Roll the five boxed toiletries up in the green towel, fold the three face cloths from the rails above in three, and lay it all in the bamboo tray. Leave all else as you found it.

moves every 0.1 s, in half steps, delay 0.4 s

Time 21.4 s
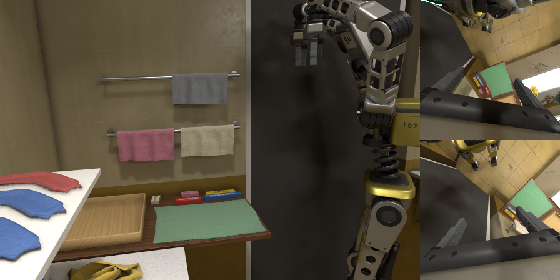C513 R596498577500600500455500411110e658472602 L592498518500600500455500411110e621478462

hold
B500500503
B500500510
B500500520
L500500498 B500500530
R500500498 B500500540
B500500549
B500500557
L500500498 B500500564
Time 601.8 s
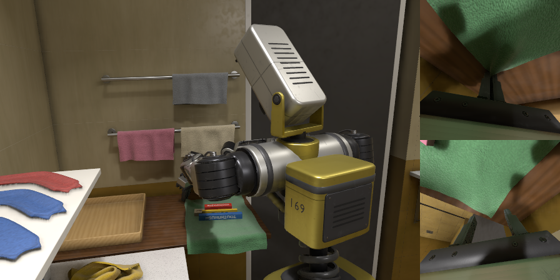C513 R527636568518595525419501558062e582572528 L465642563473594521439500421003e486578481

hold
hold
hold
hold
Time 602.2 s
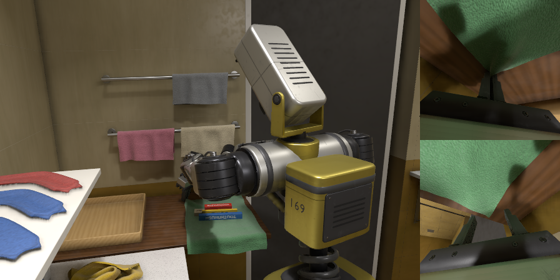C513 R528638570520594527420500560062e582573528 L465642563473594521439500421003e486578481

hold
R503502499500498500497
R504506501500500500492
R509510501
R511512502
R509512504
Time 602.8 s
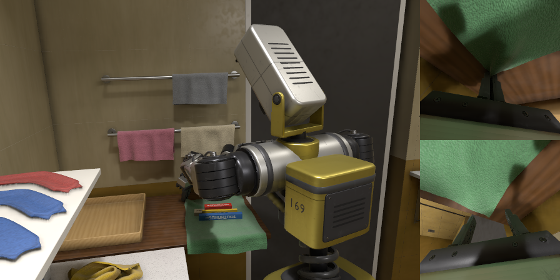C513 R528638570520594527420500560065e582573528 L465642563473594521439500421003e486578481

R507512504500500500497
R503510502
R502508501
R502506501
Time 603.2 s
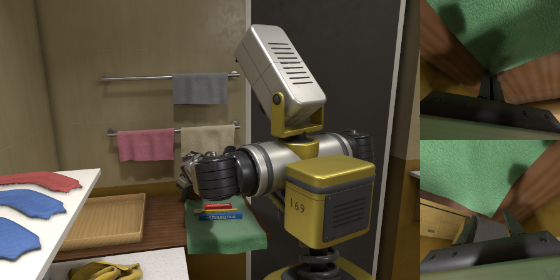C513 R530640570520594527420500560057e584574528 L465642563473594521439500421003e486578481

hold
hold
hold
hold
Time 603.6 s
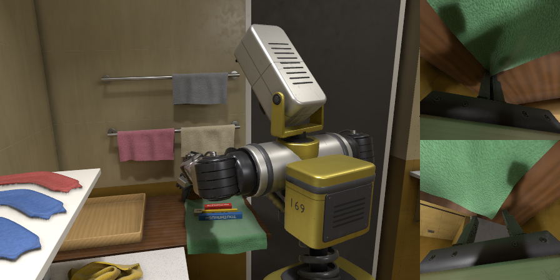C513 R530642571520594527420500560054e584575528 L465642563473594521439500421003e486578481

R499504502
R499506502
R502506501
R502508501
hold
R501510503500500500491
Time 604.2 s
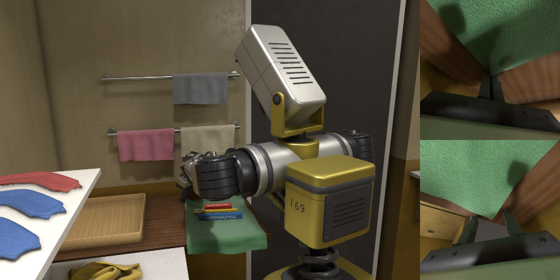C513 R530642571520594527420500560054e584575528 L465642563473594521439500421003e486578481

R501508503
hold
R502508501
R502506501500500500491
hold
R502506501500498500497
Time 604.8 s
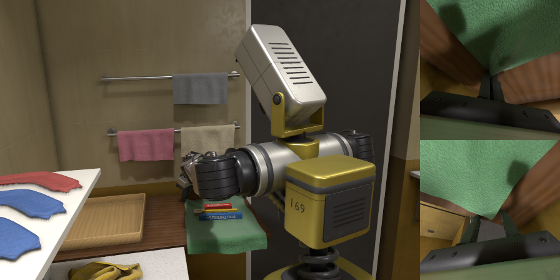C513 R530642571520594527420500560045e584576528 L465642563473594522439500421003e486578481

R502508501
R502508501501500498490
R502506501501500498490
R500506500500500500500
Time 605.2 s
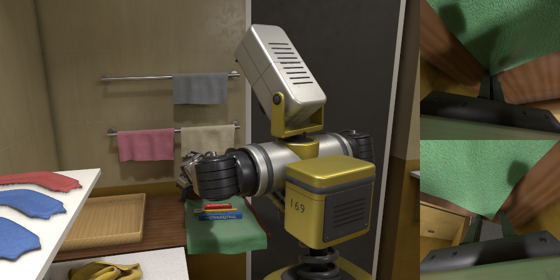C513 R530642571520594527420500560034e584576528 L465642563473594521439500421003e486578481

R500506500500500500503
R500506500500500500493
hold
hold
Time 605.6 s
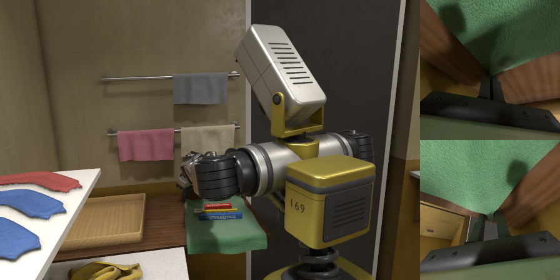C513 R530642571521594528420500560024e584576528 L465642563473594521439500421003e486578481

hold
R500504500500500500491
hold
R501506503500500500503
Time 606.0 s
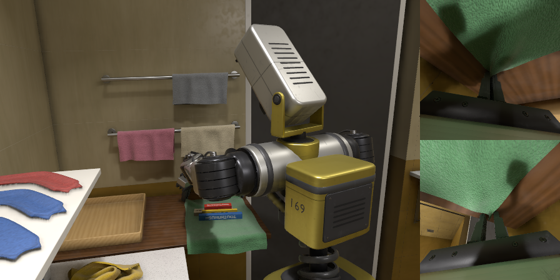C513 R531642571521594528420500560017e584576528 L465642563473594521439500421003e486578481

hold
R502504501500500500495
R502504501500500500495
hold
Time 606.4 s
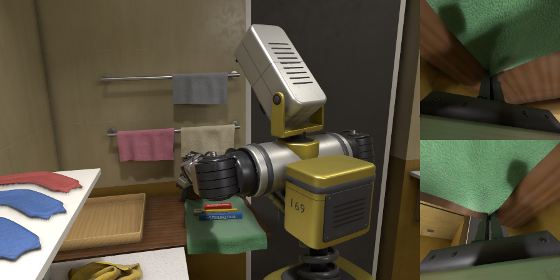C513 R530642571521594528420500560009e584576528 L465642563473594521439500421003e486578481

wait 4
R502506501
hold
hold
R502504501
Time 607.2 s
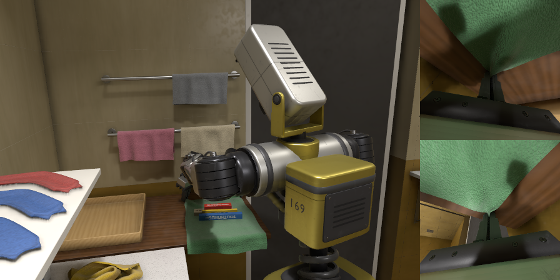C513 R530642571520594528420499560003e584576528 L465642563473594521439500421003e486578481

hold
hold
hold
hold
R502506501
hold
hold
R502504501
hold
hold
hold
hold
R502506501
hold
hold
R502504501
hold
hold
hold
hold
R502506501
hold
hold
R502504501
hold
hold
hold
hold
R502506501
hold
hold
R502504501
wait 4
R502506501
hold
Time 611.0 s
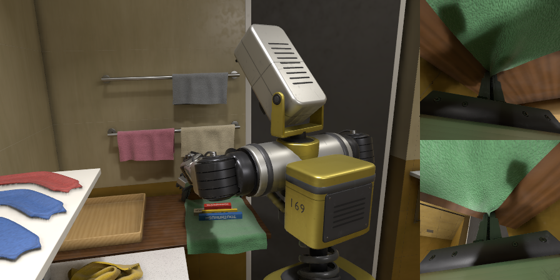C513 R530642571520594528420499560003e584576528 L465642563473594521439500421003e486578481

hold
R500504500
hold
hold
R502506501
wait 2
R501502503 L497500501500498500500
R501498503502500501500 L497496501503498499500
R499494504 L498492503504500501500
R498490506503500502500 L498490506507500500500
R497492508505500503500 L499490509509502501500
R498498511507498504500 L499496509509504501500
R497500512507496504500 L498500511510504500500
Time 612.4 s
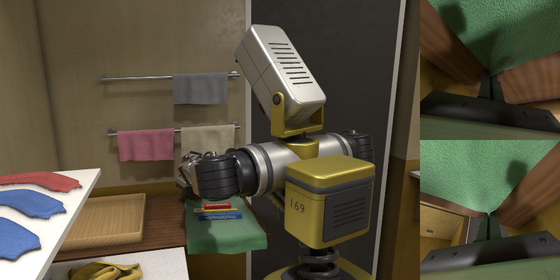C513 R531642571520594529420499560003e585576528 L465642563473593523440502420003e482579480

R497500515507496504500 L497500515510504500500
R496500517507496504500 L496500517510504500500
R495500518508496503500 L498500521510504500500
R494500520508496503500 L495500521510504500500
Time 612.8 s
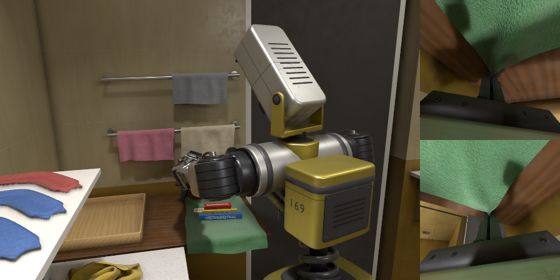C513 R530641573517593533419494559003e586575528 L465641565473592529438507422003e478581478

R493500522507496504500 L494498523510504500500
R494500523505496503500 L494500523509504501500
R495500521505496503500 L497500522509504501500
R494500515 L498500518507502500500
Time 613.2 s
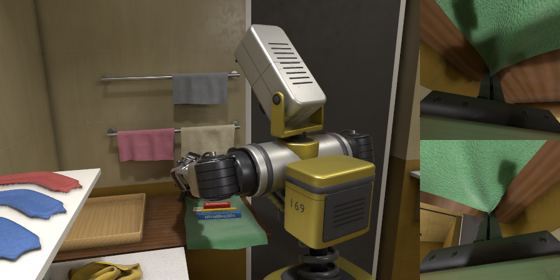C513 R529640577514592538418490556003e586575528 L464641568474590535436511424003e478581477

R498500511503498502500 L496500509
R497500505 L499500504503500499500
L501500503
hold
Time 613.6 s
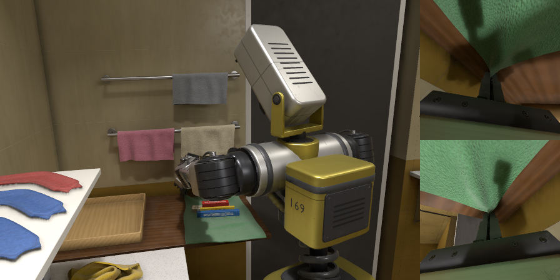C513 R528640582511590541417485553003e586576528 L463640573475587542434516427003e482580479

hold
hold
hold
hold
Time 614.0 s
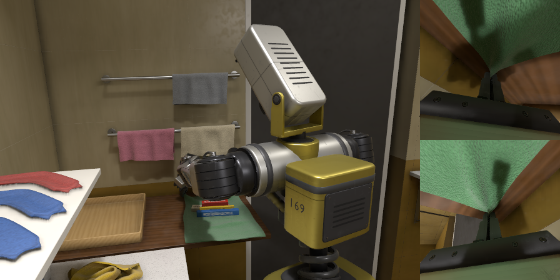C513 R527640582510590542416484553003e586576528 L463640574475587543434517427003e483579480

L499500502
hold
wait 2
R499498504501500498500 L501500503500502500500
R499496509503500499500 L499498504502502501500
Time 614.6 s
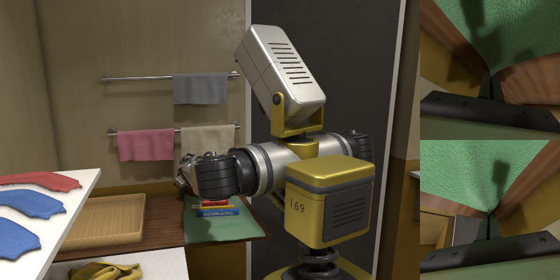C513 R527640582510590542416484553003e586576528 L463640574475587543434517427003e484579480

R498494511506500499500 L499494504
R498492511506500499500 L499492502503502499500
R497488501503494499500 L501486498501506498500
R500484490497488501500 L501486491496510499500
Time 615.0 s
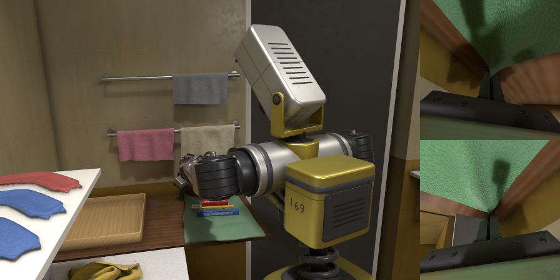C513 R527640583510590543416485552003e585576528 L463640574475587543433517427003e485578480

R502480479494486498500 L505480482494512498500
R504476473494486498500 L505476475494512498500
R502472468494486498500e528476509 L504476466494512498500
R505472465491486499500e529480507 L506472466494514498500
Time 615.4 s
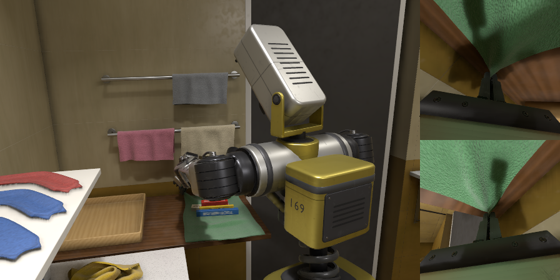C513 R527638583509589545414484549003e586574529 L463638574477587544430517430003e479580479

R505474465491484499500e524482507 L508472467491514499500
R504476466491484499500e524488504 L507474468491514499500
R502474468492484497500e519486503 L507474468490516500500
R504472469491482496500 L507476468488518499500
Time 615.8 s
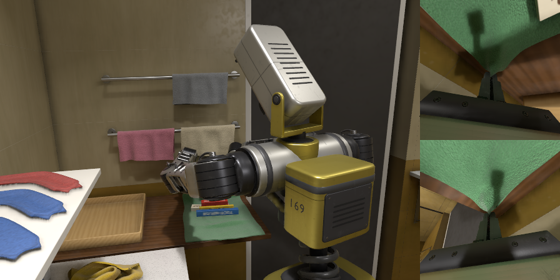C513 R528632577505591541409487540003e592571530 L464632568482589543424515436003e468582473

R504472469488480497500 L507474471487520498500
R504474469488482497500 L506474473487520498500
R502474468489482498500 L506474470487520501500
R504476466489480498500 L507478468487518501500
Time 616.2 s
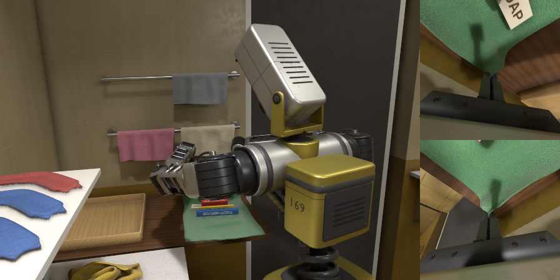C513 R528627570502593537405490530002e596568531 L466627562486591539418511443003e463582470

R505480467488478497500 L507480468486520500500
R504484466489478495500 L507484468486522500500e486482495
R504484466487476494500 L505486467486524500500
R503486463486474495500 L506486466484524499500
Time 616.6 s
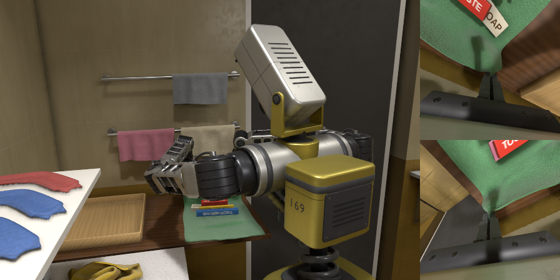C513 R529621563499596528401494515002e600565532 L467621555491595531410506456003e458579468

R503488463486474495500 L508490467483524500500
R505492465486474495500 L508492467484524502500
R504496462489474495500 L507498464486526500500
R505502460491474496500 L507502464487526501500
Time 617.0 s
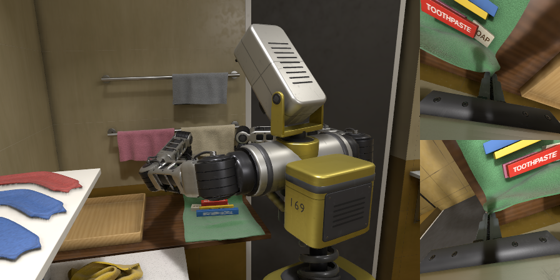C513 R530617555498598519400498498002e602564532 L468618547496598521404502471003e456576467

R505506460491474496500 L509506462487528501500
R504508462491474496500 L507506464488528499500
R504508462491474496500e497498501 L508508467490526500500
R502510465492474497500 L507510468490524500500
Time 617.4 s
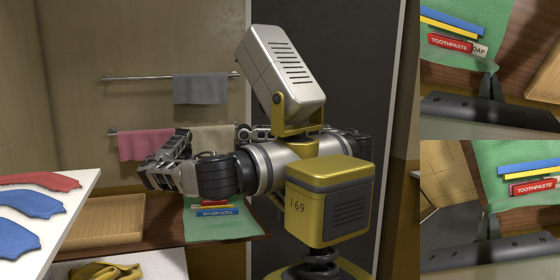C513 R531616547498599510402501478002e603564532 L470617540498599511401500490003e454576465

R502514468494474498500 L507514471493524500500
R503518471495476497500 L507518476496522499500
R504522473497478498500 L506522477496522499500
R502524475496478499500 L503522481496520499500
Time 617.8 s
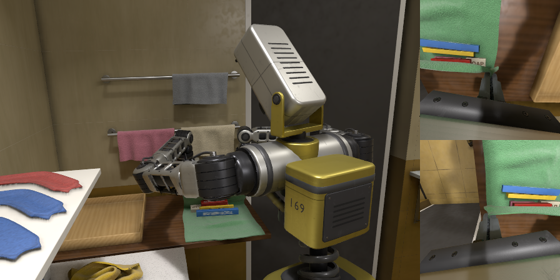C513 R531618539499600504408501460002e604564532 L472619533499600504400499509003e452577463

R502526479497478501500 L504524483497520501500
R502526482498480499500 L503524485497520501500
R501526484498482499500 L502524487498518499500
R500526486498482499500 L502526489500518500500
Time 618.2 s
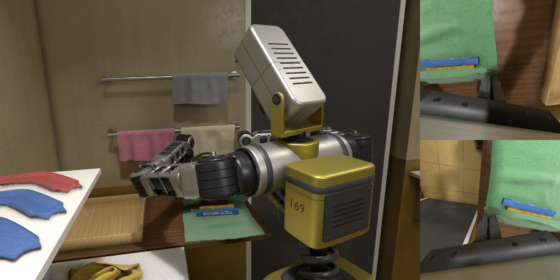C513 R532623533500600501417500445002e604566531 L473623528500600501403500525003e450579460

R501526488500482500500 L501526491500518500500
R502524489500484500500 L502524494500516500500
R502524489500486500500 L502524494500514500500
R501524491500486500500 L502522494500514500500
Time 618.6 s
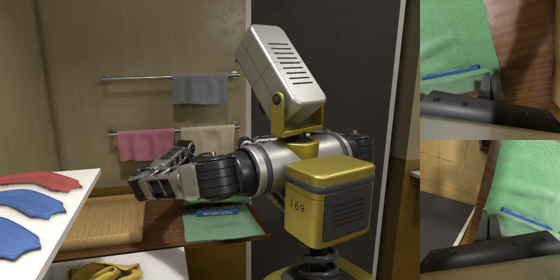C513 R532627530500600500424500435002e604569531 L474628525501600500407501537003e449581459

R503522492500488500500 L499520494500512500500
R502520494500490500500 L499520494502510501500
R502518494500492500500 L499518497501508503500
R502516497501494498500 L499516497499506502500
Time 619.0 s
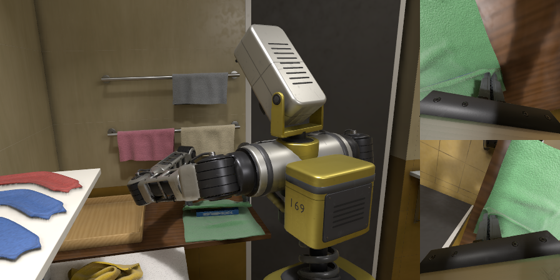C513 R532633528500600500432500426002e604571531 L474633524501600500412501547003e449584457

R503512499501496498500 L498510499500506500500
R503508499 L497508498
R503504499500498500500
hold
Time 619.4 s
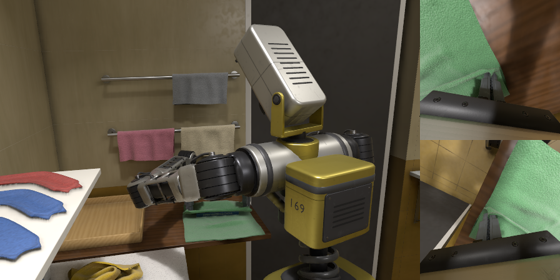C513 R532637526500600500438500421002e603574530 L475637523500600500416500554003e449586456

L497500501
hold
hold
R501504498 L498504499
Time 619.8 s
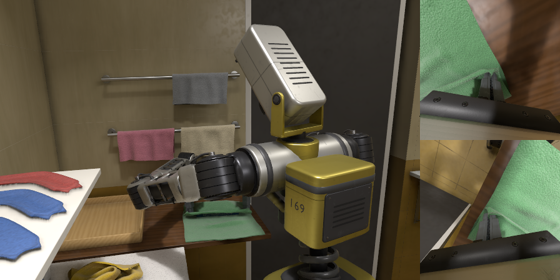C513 R532638526500600500439500421002e603574530 L475638523501600500417500555003e448586455

R501508498 L498508499
R499508497 L499508497
R499504497498500499513 L501506498499500502513
R501502498
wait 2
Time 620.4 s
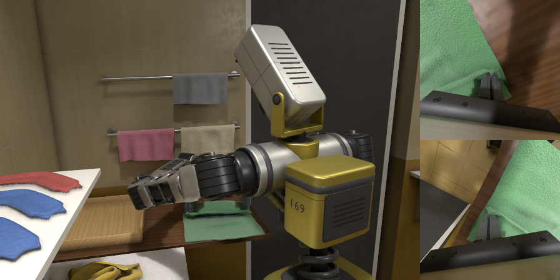C513 R532639526500600500439500420002e603575530 L475639522500600500417500555003e449587455

R500500500500500500505 L500498500500500500504
hold
R500498500
hold
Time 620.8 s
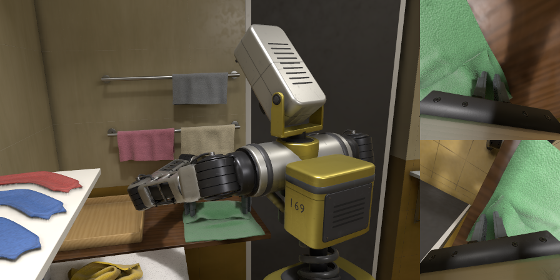C513 R532640525500600499439500420015e603575530 L475640522500600500416500555016e449587455

hold
hold
R499492502e501486503 L500490500
R499482502502500501500e498482503 L500482500501500498503
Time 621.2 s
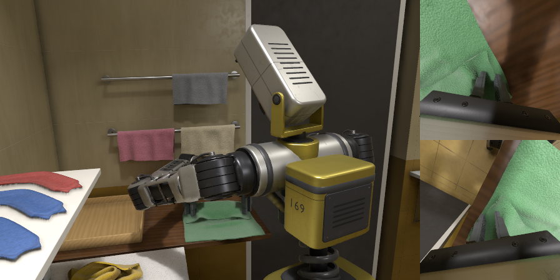C513 R532640525500600499439500420020e603575530 L475640522500600500417500555020e449587455

R499474502e501486503 L502472501
R499470502500500500503 L502468501e495482504
R499468502500500500500 L502468501e495480504
R498470499 L501472498500502500500
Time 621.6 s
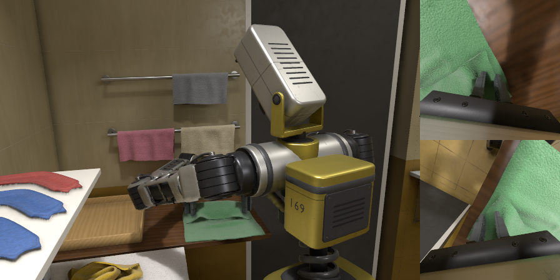C513 R532638526500600500439500420020e603573531 L475638522500600500416500555023e448586455

R499476494502492501500 L502476494500510500500
R501482488500482500500 L503480488500520500503
R500486476500474500500 L506486473500526500500
R500486461500470500504 L508488457500530500500
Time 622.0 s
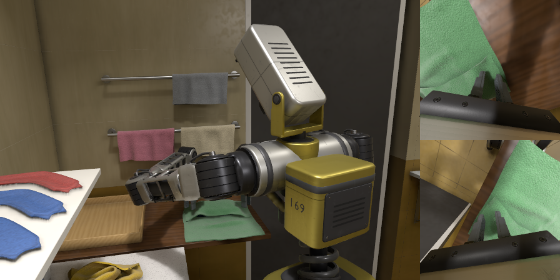C513 R532631526500600500439500420023e603570531 L475631522500600500417500555023e447583456

R500488450501470498500 L509490443500532500500
R503490446501470498500 L511492437498534499500
R503496446500470500500 L511494437498532499500
R501498448498470499500 L510496442500532500503
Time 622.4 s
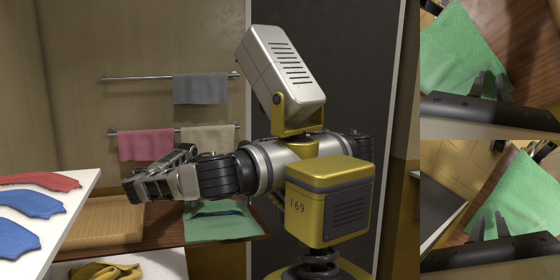C513 R532628522499600501451500413023e603569531 L476628518500600501426500567026e446582454

R502502451498470499500 L511502445500532500500
R501506452500470500500 L511506445500532500500
R501510452500470500500 L511510445497532501500
R501512452498470499500 L511512445497532501500
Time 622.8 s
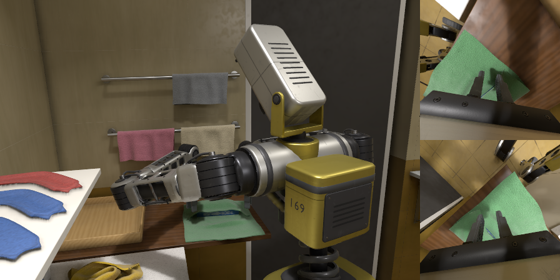C513 R532626511500600501472501404027e601568531 L478626505501600501444500583026e440582446

R499514458498470499500 L511514452500532500500
R500516464500472500500 L508516460500532500500
R501518474500480500500 L506518470500524500500
R501520481500488500500 L505520479500514500500
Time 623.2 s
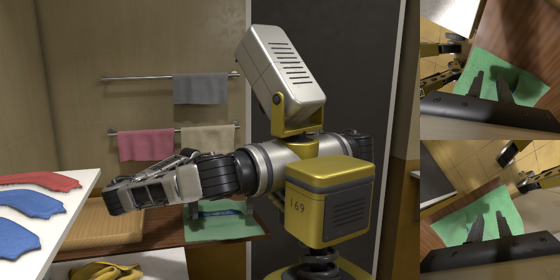C513 R532628500500600501494501400027e598569531 L481628493500600500466500594029e436582439

R502522487e494506498 L503522485
R502522489500498500500 L501522491
R499518494 L501518496
R499514497 L501514498
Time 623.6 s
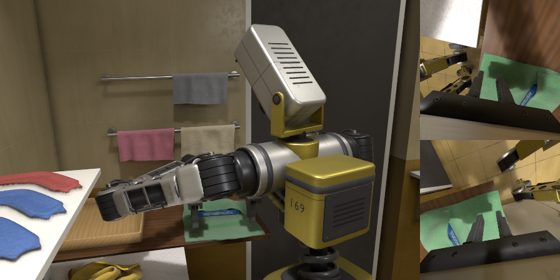C513 R532631493500600501512501401027e594572530 L482631485500600501485499599029e434583432

R500508500
L500502500
hold
hold
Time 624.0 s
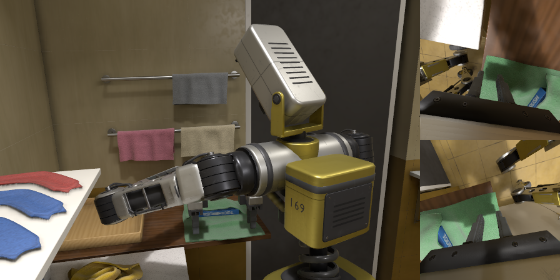C513 R532636491500600501514501401027e593573530 L483635484500600500487500599029e434584430

R500502500 L499504502
R501506503 L499510504
R501512503 L499516504
R501516503497500501500 L498518506
R500518500 L499518504
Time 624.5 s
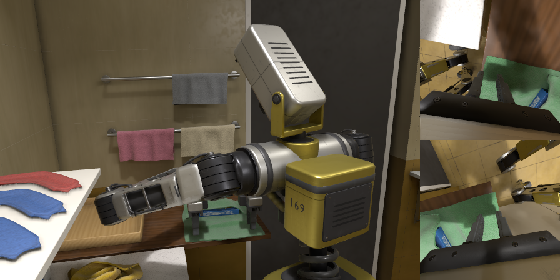C513 R532636491500600501514501401027e592574530 L483636484500600500487500599029e434585430

R500518500 L501516503
R500514500 L499514502
R499510502 L500510500498500499500
hold
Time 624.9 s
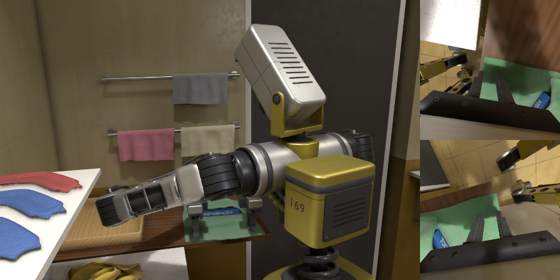C513 R532639492500600500514500401027e593575530 L482639485500600500486500599029e435586430

hold
L500500500
hold
hold
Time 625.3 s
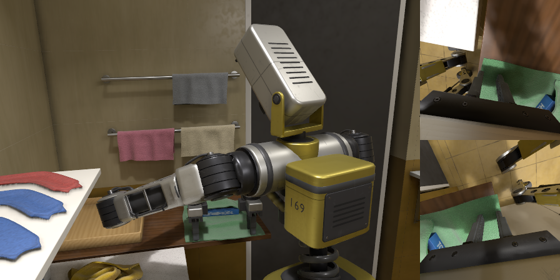C513 R532642492500600500514500401027e593577529 L483642485501600500487500599029e435587430

hold
R500504500 L500504500
R500506500 L500506500
R500506500 L500506500
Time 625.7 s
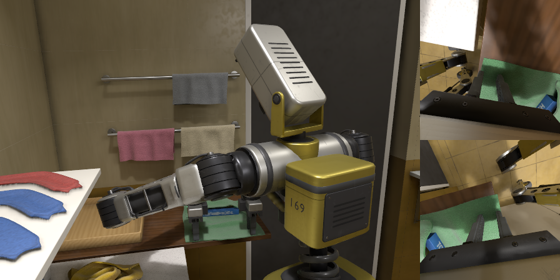C513 R532642492500600500514500401027e593577529 L483642485501600500487500599029e435587430

R500506500 L500506500500500500497
L500508500
hold
L500506500
